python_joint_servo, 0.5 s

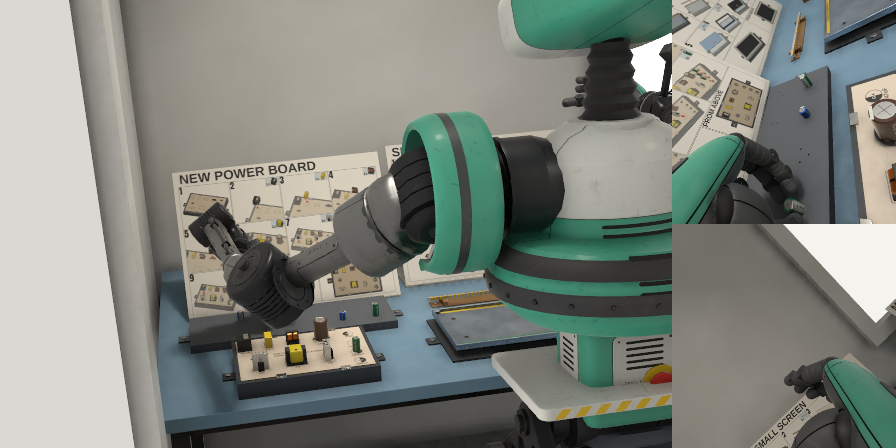R joints 19 16 5 133 33 -55 80, 528 -167 1207, 56 82 -5, 82 -56 11, 96, tips 15 -12 123, 21 106 124, 4 106 125, -13 107 122, -28 104 102. L joints 44 44 -19 59 81 -80 -71, 554 392 844, 0 0 -100, -51 86 0, 16, tips 15 -31 124, 24 -63 125, 6 -61 125, -10 -40 66, -21 -39 60. Torso joints 276. Base. Camera -989 482 1505, 94 -13 -31, -16 -99 -6
right.servo_j([0.335, 0.288, 0.091, 2.329, 0.583, -0.956, 1.392])
right.gripper.move(0.096)
right.move_thumb(0.015, -0.012, 0.123)
right.move_index(0.021, 0.106, 0.124)
right.move_middle(0.004, 0.106, 0.125)
right.move_ring(-0.013, 0.107, 0.122)
right.move_little(-0.028, 0.104, 0.102)
left.servo_j([0.760, 0.767, -0.336, 1.025, 1.407, -1.392, -1.231])
left.gripper.move(0.016)
left.move_thumb(0.015, -0.031, 0.124)
left.move_index(0.024, -0.063, 0.125)
left.move_middle(0.006, -0.061, 0.125)
left.move_ring(-0.010, -0.040, 0.066)
left.move_little(-0.021, -0.039, 0.060)
torso.move(0.276)
base.move(0.000, 0.000, 0.000)

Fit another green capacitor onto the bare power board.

left.servo_j([0.759, 0.761, -0.338, 1.012, 1.404, -1.384, -1.242])
left.gripper.move(0.003)
left.move_thumb(0.015, -0.037, 0.124)
left.move_index(0.024, -0.054, 0.125)
left.move_middle(0.006, -0.052, 0.125)
left.move_little(-0.021, -0.039, 0.059)
